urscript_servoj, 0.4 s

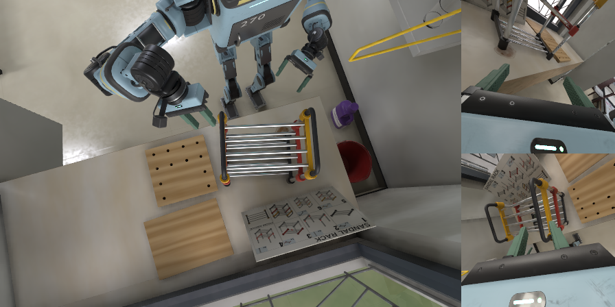R joints 101 71 -41 112 99 -101 70, 420 -360 496, 48 25 -84, -33 -83 -44, 44. L joints -14 21 -18 132 -116 39 -34, 285 52 113, 50 -83 -24, -74 -55 37, 110. Torso joints 489. Base. Camera 632 -371 1190, -15 6 -99, 41 91 -1
servoj([1.7677, 1.2375, -0.7093, 1.9626, 1.7311, -1.7709, 1.2288]) # right
rq_move(154) # right
servoj([-0.2399, 0.3599, -0.3110, 2.2980, -2.0209, 0.6764, -0.6016]) # left
rq_move(0) # left
set_torso([0.489])
set_base([0.000, 0.000, 0.0000])

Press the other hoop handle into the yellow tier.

servoj([1.7850, 1.2325, -0.7017, 1.9531, 1.7419, -1.7944, 1.2314]) # right
